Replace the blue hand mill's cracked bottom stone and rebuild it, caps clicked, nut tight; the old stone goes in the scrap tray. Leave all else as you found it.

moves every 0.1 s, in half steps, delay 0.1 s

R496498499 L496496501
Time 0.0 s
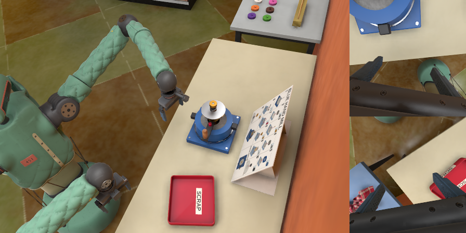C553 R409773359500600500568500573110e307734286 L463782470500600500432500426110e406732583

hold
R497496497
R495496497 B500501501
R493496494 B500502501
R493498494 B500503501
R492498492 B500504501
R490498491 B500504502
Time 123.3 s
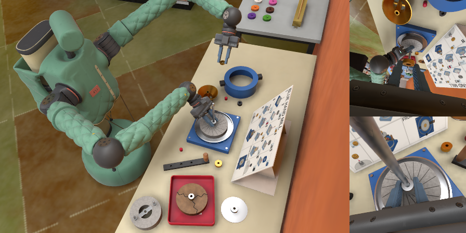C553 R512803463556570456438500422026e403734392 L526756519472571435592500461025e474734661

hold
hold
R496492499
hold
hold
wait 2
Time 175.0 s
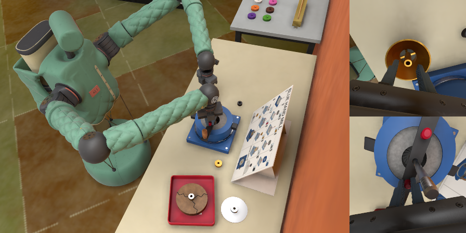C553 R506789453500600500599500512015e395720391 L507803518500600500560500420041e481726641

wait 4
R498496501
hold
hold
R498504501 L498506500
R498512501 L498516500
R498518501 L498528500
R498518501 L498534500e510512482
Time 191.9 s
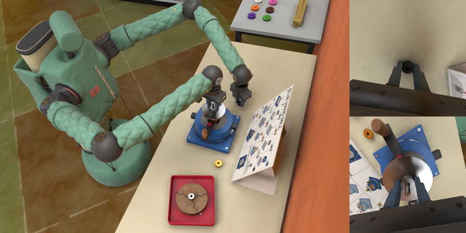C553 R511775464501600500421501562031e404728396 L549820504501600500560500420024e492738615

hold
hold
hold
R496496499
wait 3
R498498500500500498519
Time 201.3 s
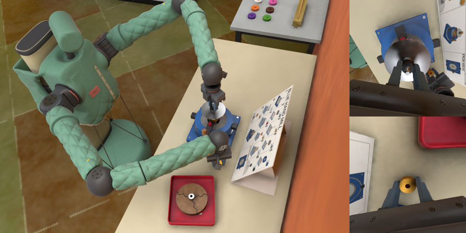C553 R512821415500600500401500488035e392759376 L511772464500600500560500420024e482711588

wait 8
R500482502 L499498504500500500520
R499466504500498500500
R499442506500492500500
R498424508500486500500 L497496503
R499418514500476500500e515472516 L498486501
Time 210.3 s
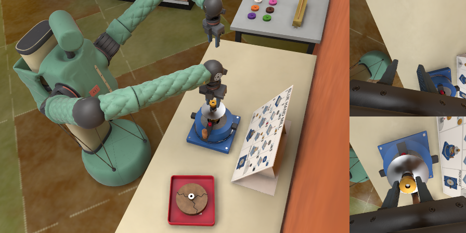C553 R511767464500600500589500455046e396695411 L519754553500600500560500420044e465719666

R496496499498492500500
R496494499499454498500
R496496501500410500500e523544483
R497498497500390500500
R499498498500384500500e525550481
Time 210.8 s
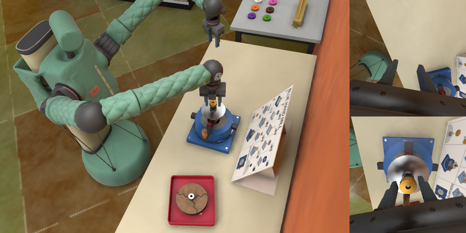C553 R511767464500600500600500497046e397699409 L519754553500600500560500420044e465719666

R497498497500386500500
R496498501500386502500e526548488
R496498499500388500500
R498496500500386500500e525544491
R499498498500382500500
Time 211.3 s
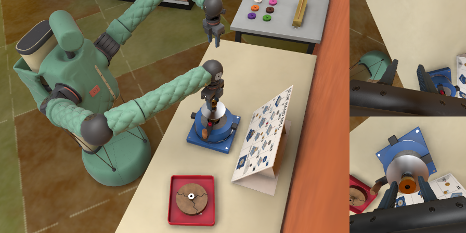C553 R511767464500600500554500584046e399709402 L519754553500600500560500420044e465719666

R498496500500384500500e523540497
R496500499500386500500
R496496501500386500500e521536499
R496498499498386500500
R496496499498386500500e523538499
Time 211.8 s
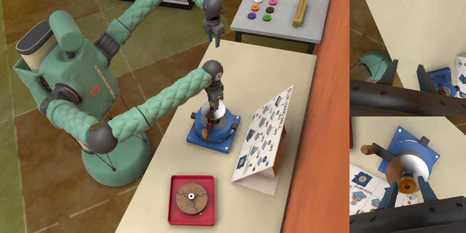C553 R511767464500600500445501583046e402719398 L519754553500600500560500420044e465719666

R499498498500384500500
R499496498500384502500e522536503
R499498498500384500500
R496496501500384500500e516530502
R496498499500384500500
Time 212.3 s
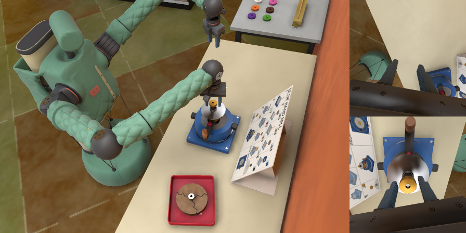C553 R511767464500600500400500504046e404726397 L519754553500600500560500420044e465719666

R496496499500384500500e518530504
R498498500500386500500
R498498500500384500500e518530504
R498498500500386500500
R496496499500386500500e515526506
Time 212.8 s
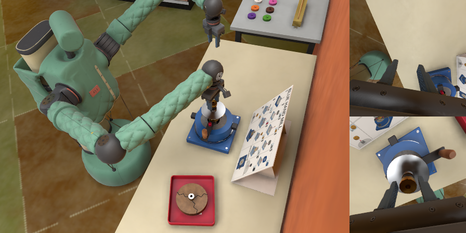C553 R511767464500600500446500416046e406732395 L519754553500600500560500420044e465719666

R496500499500384500500
R496496499500392500500e513524505
R498498500500432500500
R498496500500474498500
hold
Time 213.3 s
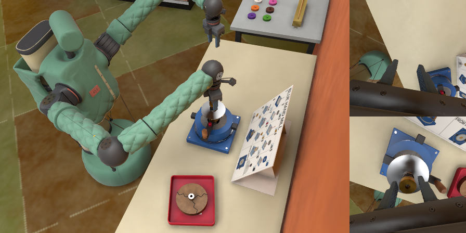C553 R511767464500600500526500403046e407737395 L519754553500600500560500420044e465719666

R496496499500500500500
hold
R498498500500500500475
hold
hold
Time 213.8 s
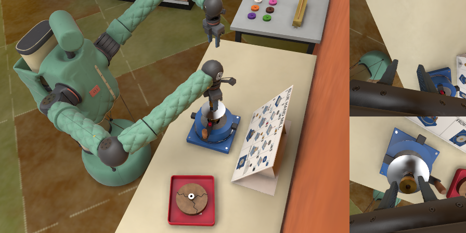C553 R511768464500600500526500404038e408737395 L519754553500600500560500420044e465719666

R496496499
R496496499500508500500
R496496499500546500500
R496496499500588498500e506490510
R496496499500610498500
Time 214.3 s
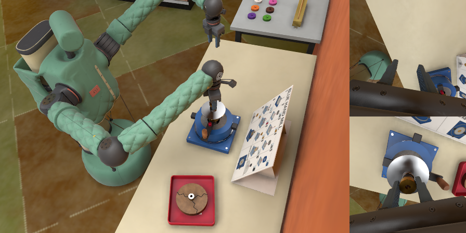C553 R511768464500600500505500400035e407737395 L519754553500600500560500420044e465719666

R496496499500616500500e504484511
R496496499500614500500
R496496501500616500500e504484511
R496496501500614500500
R496496501500614500500e503482513
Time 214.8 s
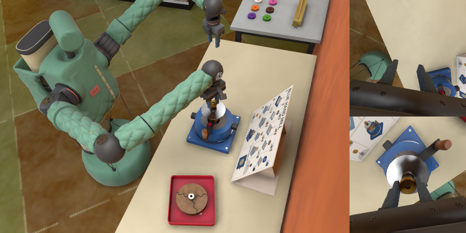C553 R511768464500600499416500446035e406731396 L519754553500600500560500420044e465719666

R496496501500616498500
R496496501500616498500e503482513
R498496501500612498500e503482513
R498496501500614498500e505480515
R498496501500614498500
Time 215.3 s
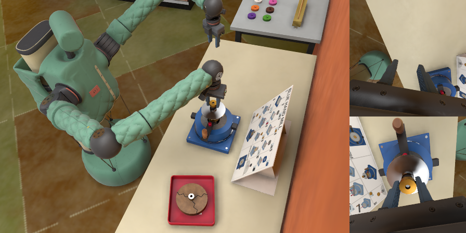C553 R511768464500600499411500546035e404724397 L519754553500600500560500420044e465719666

R498496501500614498500e503480515
R498496500500614498500
R498496500500614498500e502476517
R498496500500614498500
R498496500500616498500e503474521
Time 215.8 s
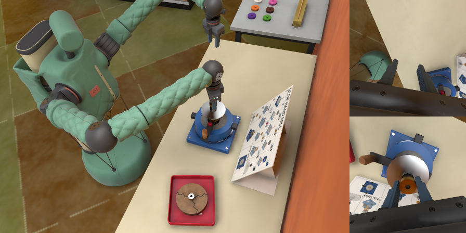C553 R511768464500600500495500600035e402717399 L519754553500600500560500420044e465719666

R498496500500614498500
R498496500500614498500e503472523
R498496500500616500500
R498496500500616500500e504470528
R498496500500614498500
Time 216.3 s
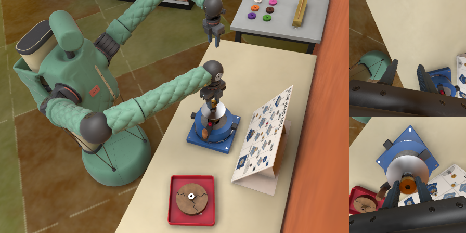C553 R511768464500600500584500554035e399708403 L519754553500600500560500420044e465719666

R498496500500614500500e503470530
R499496498500614500500
R498496500498608500511e504470534
R497496497498570500500
R496496499500528500500
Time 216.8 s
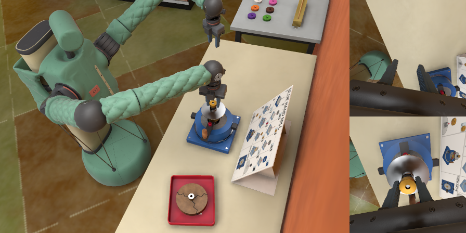C553 R511768464500600500592500460036e397698409 L519754553500600500560500420044e465719666

hold
R497498497500492500500
R497496497500454498500e517526496
R496496499500412500500
R498496500500388500500e525552481
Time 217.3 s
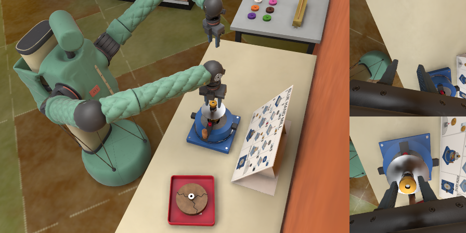C553 R511768464500600500597500476046e396697409 L519754553500600500560500420044e465719666

R499498498500386500500
R498498500500384500500e525550483
R496500499500384500500
R496496501500386500500e523544489
R496498499500386500500
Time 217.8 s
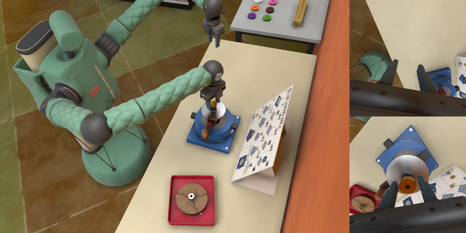C553 R511768464500600500569500572046e399708403 L519754553500600500560500420044e465719666

R498496500500386500500e524542495
R498498500500386500500
R496496499500384500500e521538497
R496498499500386500500
R496496499498384500500e521538499
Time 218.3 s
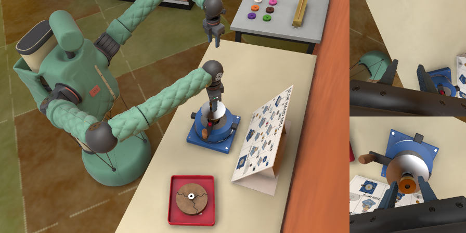C553 R511768464500600500473500596046e402717399 L519754553500600500560500420044e465719666

R498498500500384500500e520538501
R498498500500384500500
R497498497500386500500e520536501
R497498497500384500500
R496496499500384500500e518532502
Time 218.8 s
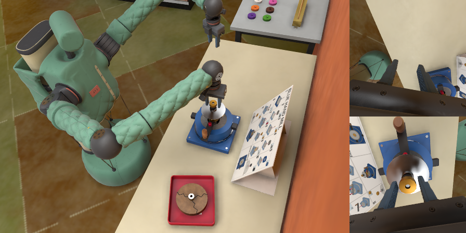C553 R511768464500600500403500524046e404725397 L519754553500600500560500420044e465720666

R498498500498386500500
R498496500498384500500e518530504
R498498500500386500500
R496498499500386500500e516528504
R496498499500386500500
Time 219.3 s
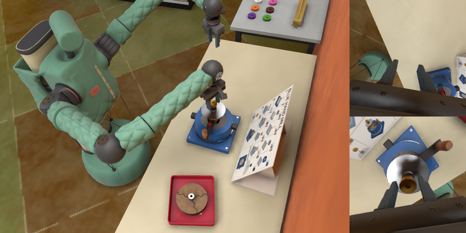C553 R511768464500600500430500429046e406732395 L519754553500600500560500420044e465719666

R496496499500384500500e517526506
R498498500500386500500
R498496500500394500500e513524505
R496498499500430500500
hold
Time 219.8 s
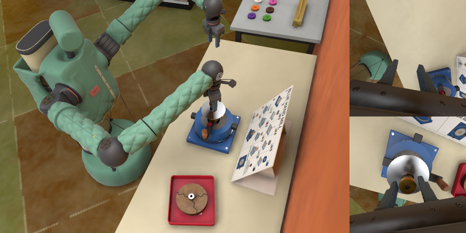C553 R511768464500600500522500402046e407737395 L519754553500600500560500420044e465719666

hold
R498498500500500500500
R498498500
hold
R496496499500500500475
hold
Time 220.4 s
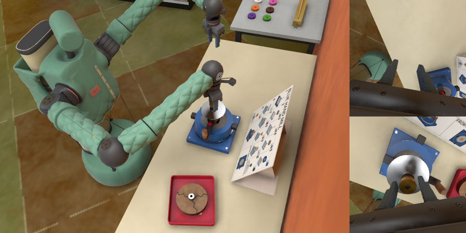C553 R511768464500600500526500404046e408738395 L519754553500600500560500420044e465719666

hold
hold
R498496500500508500500
R498496500500548498500
R498496500500590498500e503492507
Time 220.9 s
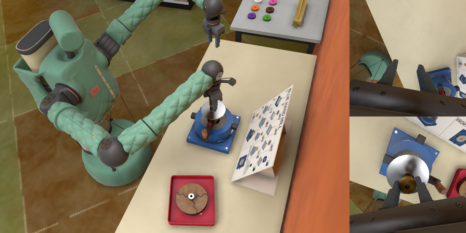C553 R511768464500600500525500403035e408738395 L519754553500600500560500420044e465719666

R498498500500610500500
R498498500500616500500e504484511
R498498500500616498500
R498498500500616498500e500484508
R498498500500616498500
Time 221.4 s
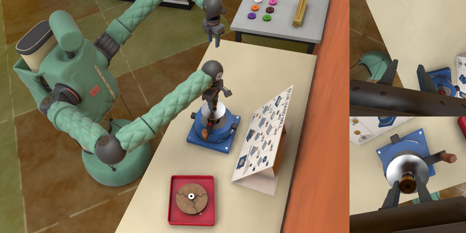C553 R511768464500600500437500422035e406733395 L519754553500600500560500420044e465719666

R498498500500614498500e504484511
R498498500500614498500
R498498500500616498500e503480513
R498498500500614498500
R498498500500616498500e503480513
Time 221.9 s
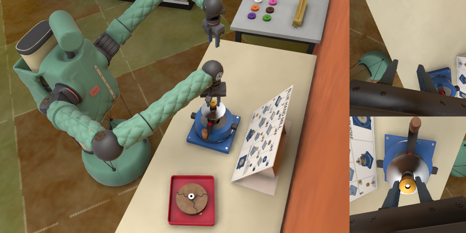C553 R511768464500600500401500515035e404727397 L519754553500600500560500420044e465719666

R498498500500614498500
R498498500500614498500e503478515
R496498499500618498500
R496498499499616498500e500476516
R496498499498614500500
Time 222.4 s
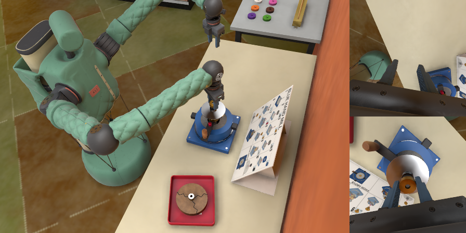C553 R511768464500600500465500594035e402719398 L519754553500600500560500420044e465719666

R498498500500616500500e503474521
R498498500500616500500
R498498500500616500500e503472523
R496498499500614500500
R496498499498614500500e502470527
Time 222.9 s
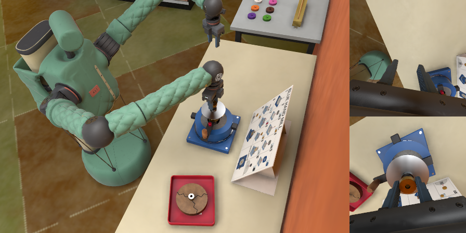C553 R511768464500600500563500578035e400711402 L519754553500600500560500420044e465719666

R496498499500614500500
R498498500500614500500e503470530
R498498500500616500500
R498498500500608500511e504470534
R498496500500570500500
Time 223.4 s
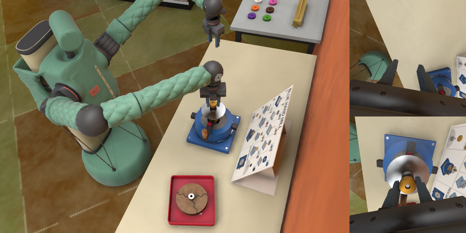C553 R511768464500600500599500484035e397700407 L519754553500600500560500420044e465719666

hold
R497496497
R495496497498492500500
R494496499498454500500
R496496501500410500500e525546483
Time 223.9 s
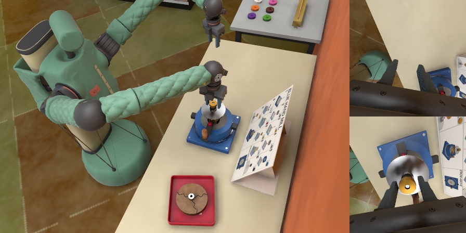C553 R511768464500600500590500457046e396697410 L519754553500600500560500420044e465719666

R498498500502390500500
R499498498500384500500e525552481
R499498498500386500500
R496496501500386500500e523544489
R496498499500384500500
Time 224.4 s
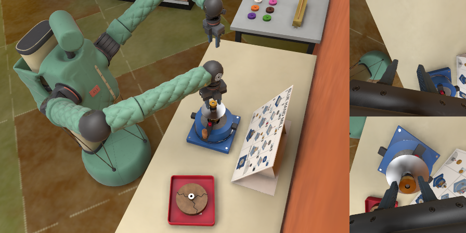C553 R511768464500600500589500546046e399707404 L519754553500600500560500420044e465719666

R496496499500384500500e524544493
R499500498500386500500
R498498500500384500500e523540497
R496498499500384500500
R496496499498384500500e521536499
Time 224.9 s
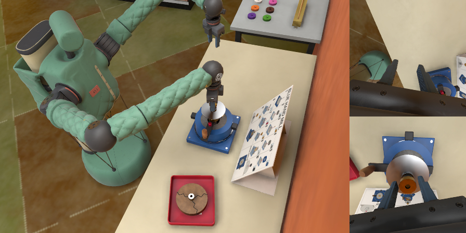C553 R511768464500600500504500600046e401716399 L519754553500600500560500420044e465719666

R496498499498384500500
R498496500500386500500e520536501
R498498500500386502500
R498498500500388500500e520534503
R496498499500386500500
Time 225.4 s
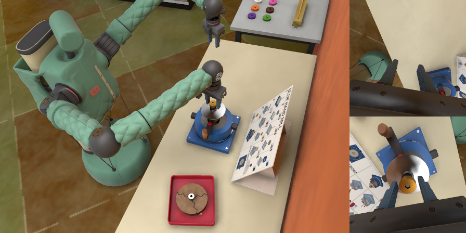C553 R511768464500600499415500553046e404724397 L519754553500600500560500420044e465719666

R497496497500382500500e516534500
R496498499500384500500
R498496501500384500500e518530504
R498498500500384500500
R498496500500386500500e517526506
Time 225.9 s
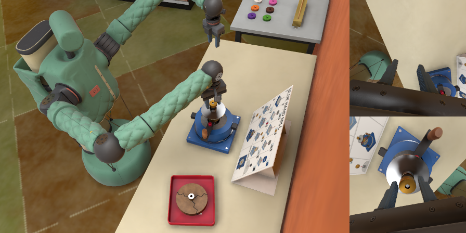C553 R511768464500600500412500453046e406731395 L519754553500600500560500420044e465719666

R496498499500388500500
R496496499500384500500e515526506
R496498499500384500500
R498498500500394500500e513526505
R498500500500432500500
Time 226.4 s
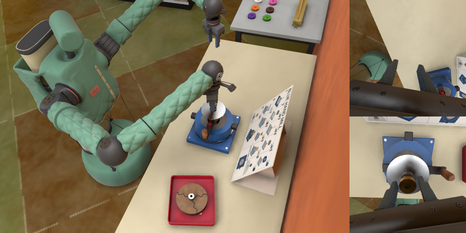C553 R511768464500600500496500400046e407737395 L519754553500600500560500420044e465719666

hold
R496496499500496498500
hold
R496496499500500500476
hold
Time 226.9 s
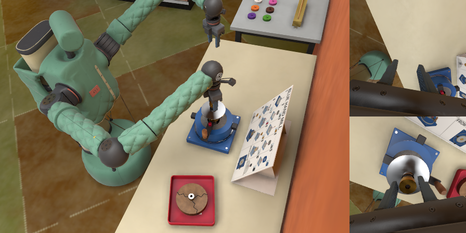C553 R511768464501600500526500404046e407738394 L519754553500600500560500420044e465719666

hold
hold
R498496500500508500500
R498496500500546500500
R498498500500590498500e506490510
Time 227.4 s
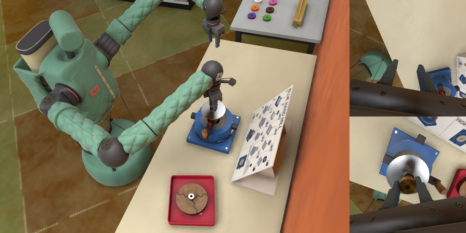C553 R511768464500600500525500403035e408738395 L519754553500600500560500420044e465719666

R498498500500612498500
R498498500500616498500e504486509
R498498500500616500500
R498498500500614500500e504484511
R498498500500614498500
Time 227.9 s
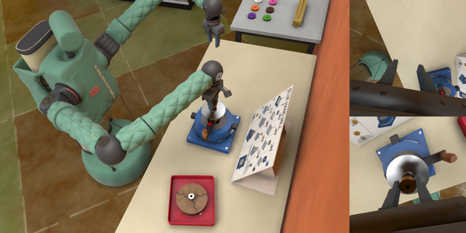C553 R511768464500600499436500423035e406734395 L519754553500600500560500420044e465719666

R498498500500616498500e502484511
R498498500500616498500
R498498500500614498500e503482513
R498498500500616498500
R498498500500614498500e503480513
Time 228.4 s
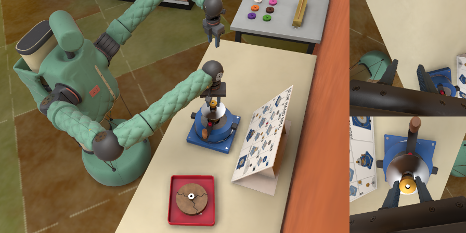C553 R511768464500600499401500516035e405727397 L519754553500600500560500420044e465720666

R498498500500616498500
R498498500500614498500e503478515
R498498500500614498500
R496498499499614498500e501478515
R496498499498616500500e502474519
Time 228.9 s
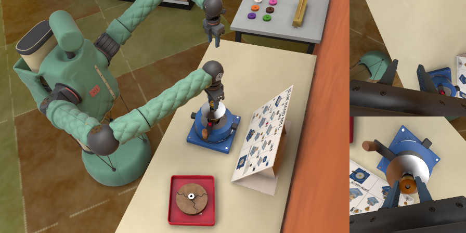C553 R511768464500600500464500593035e402720398 L519754553500600500560500420044e465720666

R496498499500616500500
R498498500500616500500e503476521
R498498500500616500500
R498498500500614500500e505474524
R498498500500616500500
